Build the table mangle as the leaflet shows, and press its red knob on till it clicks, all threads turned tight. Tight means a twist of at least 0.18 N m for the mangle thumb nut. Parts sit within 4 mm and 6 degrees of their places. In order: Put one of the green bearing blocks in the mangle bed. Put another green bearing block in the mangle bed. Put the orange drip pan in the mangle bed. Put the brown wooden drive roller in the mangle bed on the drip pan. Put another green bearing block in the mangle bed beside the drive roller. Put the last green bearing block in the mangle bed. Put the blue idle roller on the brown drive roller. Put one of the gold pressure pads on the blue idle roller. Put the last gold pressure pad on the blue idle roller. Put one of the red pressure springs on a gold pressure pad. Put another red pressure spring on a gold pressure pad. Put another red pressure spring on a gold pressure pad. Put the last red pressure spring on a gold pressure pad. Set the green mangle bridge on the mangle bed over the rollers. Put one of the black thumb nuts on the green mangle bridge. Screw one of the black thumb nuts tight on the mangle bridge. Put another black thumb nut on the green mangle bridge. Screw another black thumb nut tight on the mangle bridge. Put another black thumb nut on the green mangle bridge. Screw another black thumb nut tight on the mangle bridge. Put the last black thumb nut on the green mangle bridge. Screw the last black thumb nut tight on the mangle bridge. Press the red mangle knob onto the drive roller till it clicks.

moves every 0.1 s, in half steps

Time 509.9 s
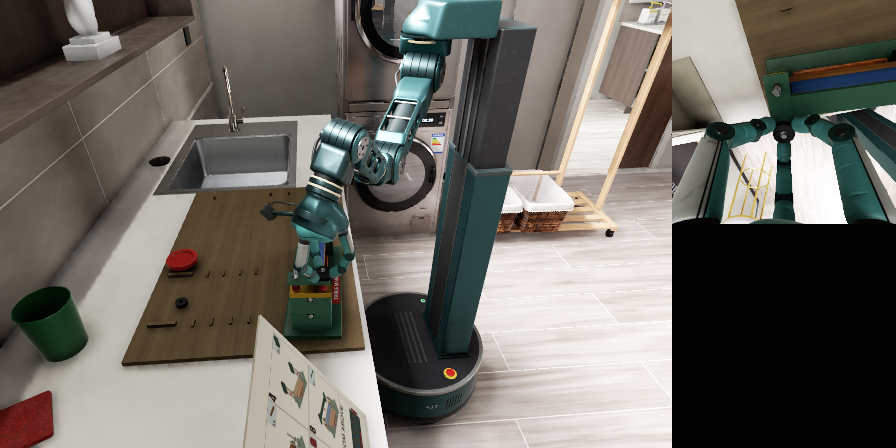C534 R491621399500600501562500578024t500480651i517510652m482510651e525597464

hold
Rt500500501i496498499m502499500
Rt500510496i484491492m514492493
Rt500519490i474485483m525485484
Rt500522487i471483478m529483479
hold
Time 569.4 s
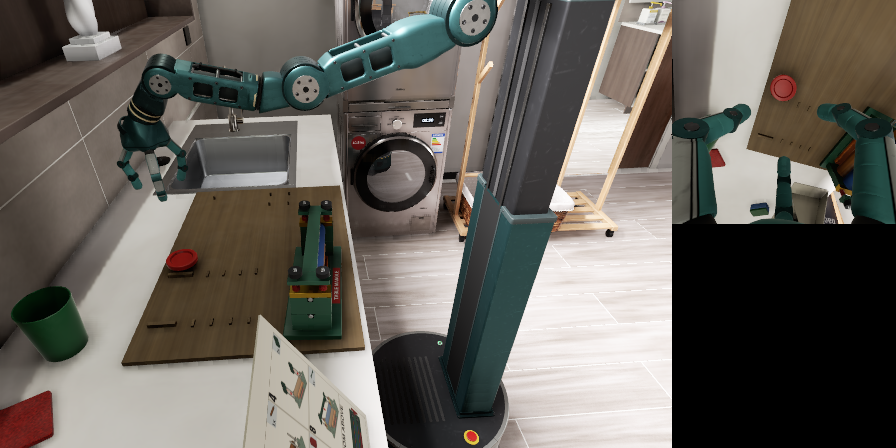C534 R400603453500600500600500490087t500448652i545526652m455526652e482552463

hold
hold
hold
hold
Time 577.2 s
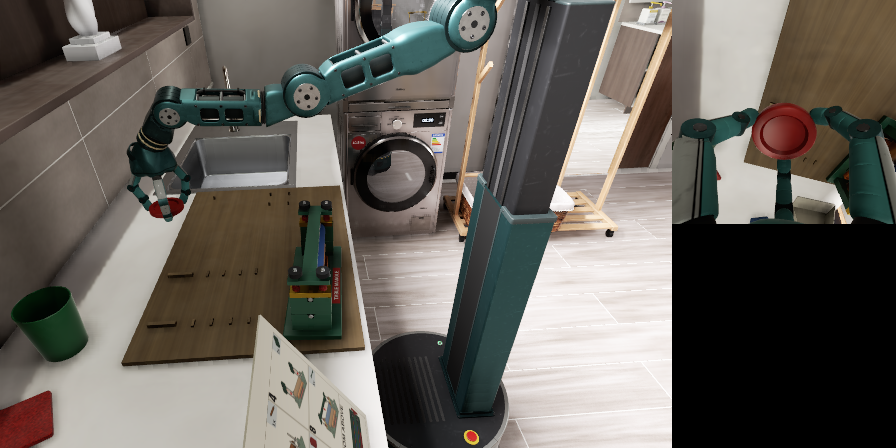C534 R400617453500600500599500488068t500458652i537521652m462522652e482556463

hold
R500498500
hold
hold
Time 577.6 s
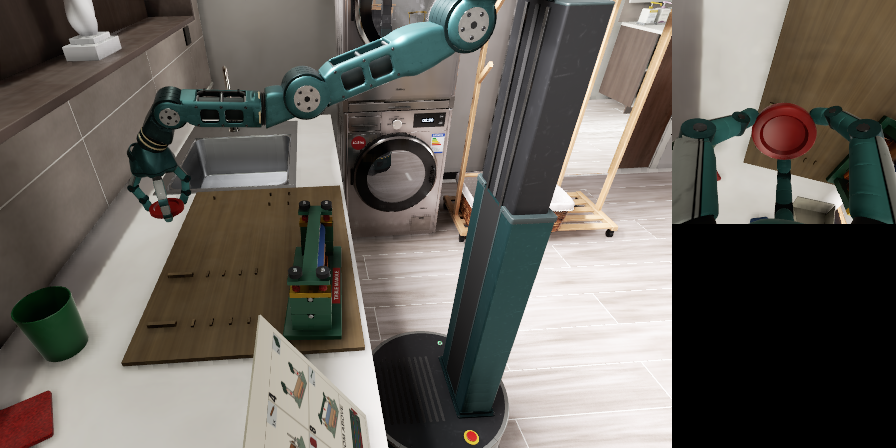C534 R400618453500600500599500488068t500458652i537521652m462522652e483557463

R503496490500498500500
R507496479500496500500
R513496459500494500500
R519494444500490500500
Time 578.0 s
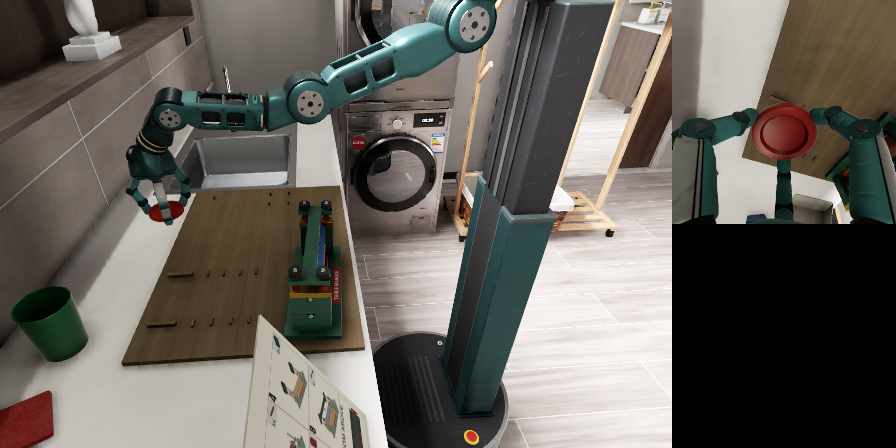C534 R402617447500600500600500492068t500458652i537521652m462522652e484559461

R531490424502486501500
R540484408502484501500
R554482395501480503500
R567480388501478503500
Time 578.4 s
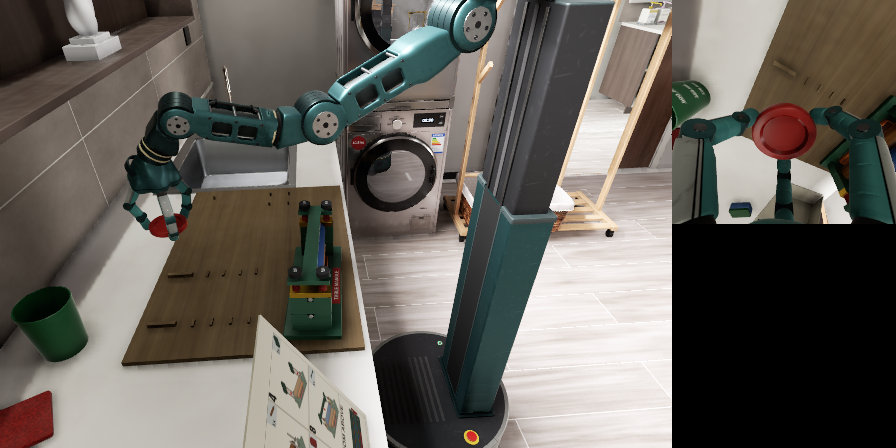C534 R411614427498600501600502505068t500458652i537521652m462522652e490566452

R578480388499476502500
R584478394498476503500
R592482400498476503500
R600484407499476502500
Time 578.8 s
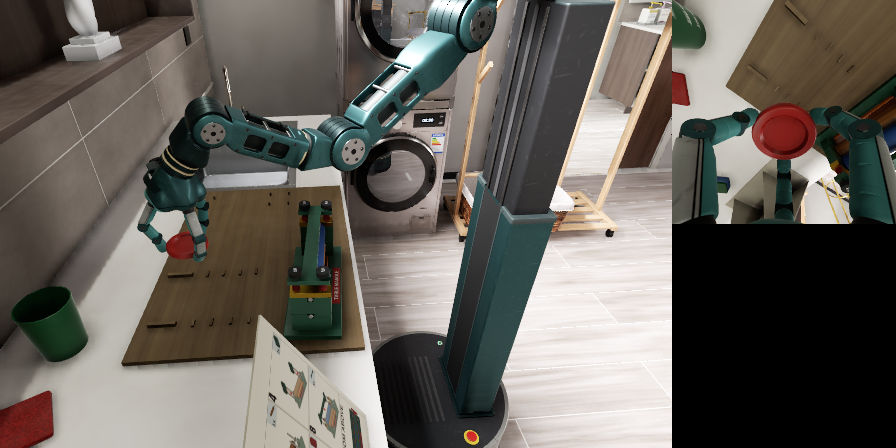C534 R430610404495600500597505523068t500458652i537521652m462522652e501576442

R609486416499476502500i461478481m540476480
R615490425498476503500i461478481m540476480
R619494434496476503500i461478481m540476480
R622496445497476501500i461478481m540476480
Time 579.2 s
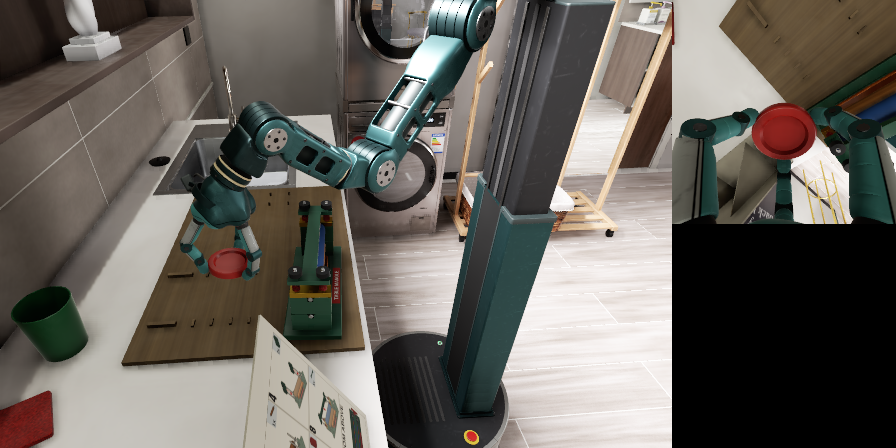C534 R455608389492600497591508540068t500458652i537521652m462522652e515586436

R628500455497476501500i461478481m540476480
R631506466498476499500i461478481m540475480
R634510476498474499500i461478481m540475480
R635514488498474499500i461479481m540475480
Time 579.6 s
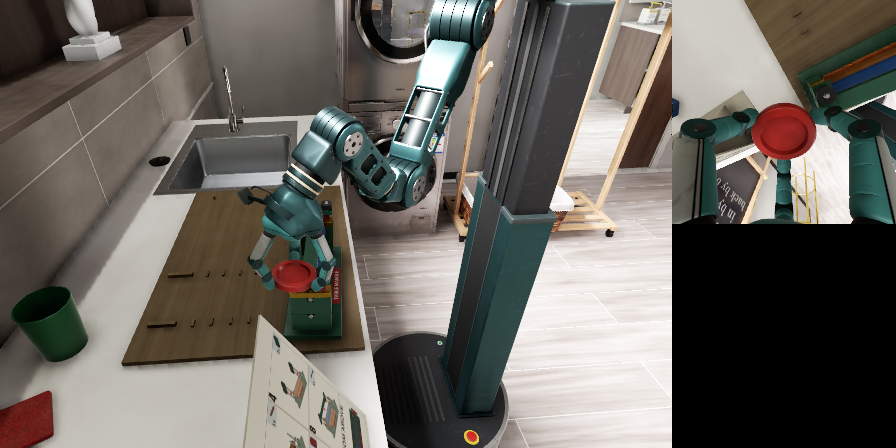C534 R483609382492599494582510556068t500458652i537521652m463522652e530595436

R634520502498474499500i461479481m540475480
R635524513499474497500i461479481m540475480
R632528526501474498500i461479481m540475480
R626532536502474497500i461479481m540475480
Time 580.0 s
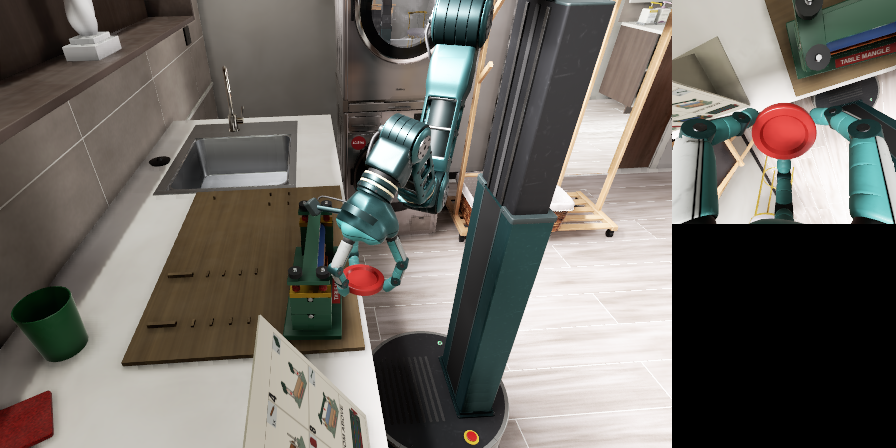C534 R512614385493599492570510570068t500458652i537521652m463522652e545604443

R620538548503474495500i461479481m539475480
R616542560505474496500i461479481m539475480
R604544567505476496500i461479481m539475480
R592544574506478494500i461479481m539475480
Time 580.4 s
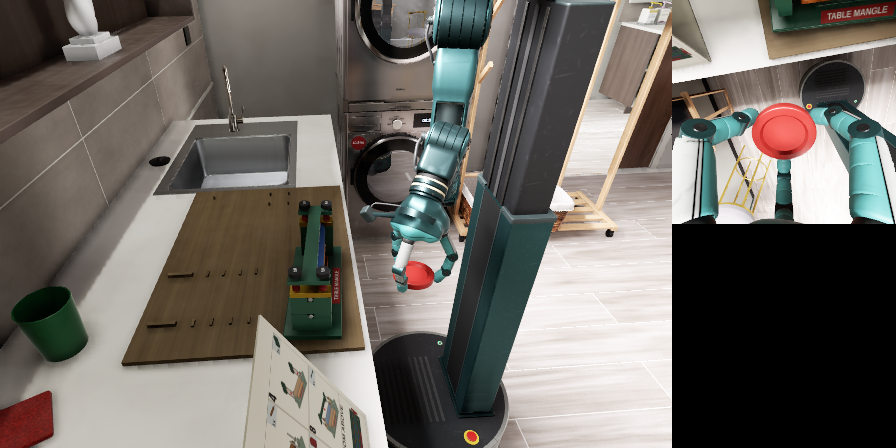C534 R535623398497600494556507582068t500458652i537521652m463522652e557611461

R573540570507482495500i460479481m539475480
R555536562506486497500i460479481m539475480
R535528545506490497500i460479481m539475480
R520518530504492497500i461479481m539475480
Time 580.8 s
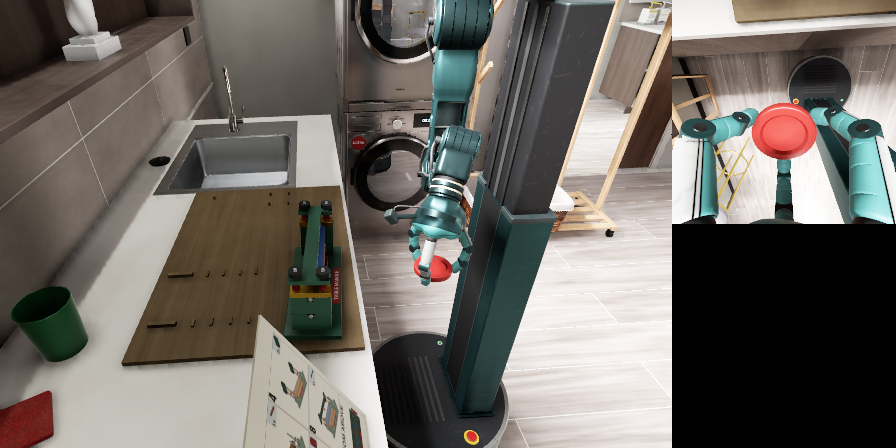C534 R546630411499600498548502588068t500458652i537521652m462522652e562613478

R514512519504494497500i460479481m539475480
R512510516i460479481m539475480
R508506511i460479481m539475480
Ri460479481m539475480
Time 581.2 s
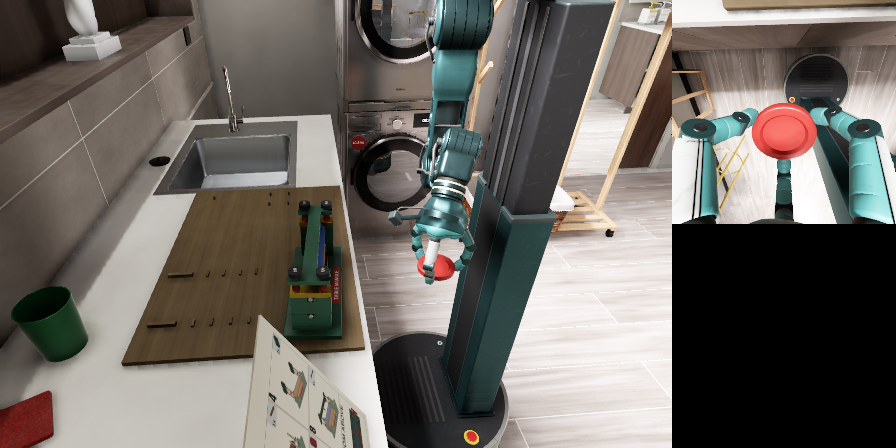C534 R548632414500600499546501589068t500458652i537521652m462522652e562613482

Ri460479481m539475480
Ri460479481m539475480
Ri460479481m539475480
Ri460479481m539475480 B500500503
Ri460479481m539475480 B500500510
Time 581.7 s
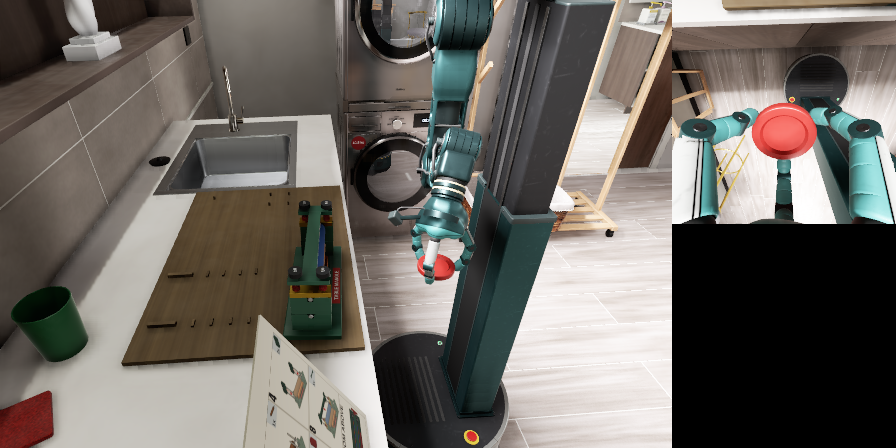C534 R548632413500600499546501589068t500458652i537521652m462522652e562613482

R500500500500498500500i460479481m539475480 B500500520
Ri460479481m539475480 B500500529
Ri460479481m539475480 B500500537
Rt500532489i460479481m539475480 B500500544
